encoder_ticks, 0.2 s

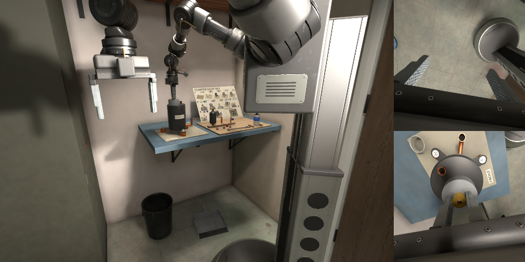R joints 124 -5 134 95 47 30 151, 546 -413 240, 0 0 -100, -51 86 0, 25. L joints 135 44 -126 133 -67 22 -53, 401 300 283, 0 0 -100, -73 -69 0, 110. Torso joints 795. Base. Camera 145 687 356, 22 -93 -28, -97 -22 -3
3462,1989,3575,3134,2581,2395,3766,25,3588,2546,620,3562,1283,2295,1443,110,795,0,0,2048

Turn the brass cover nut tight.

3464,1990,3579,3135,2576,2396,3792,0,3588,2546,620,3561,1283,2295,1443,110,795,0,0,2048
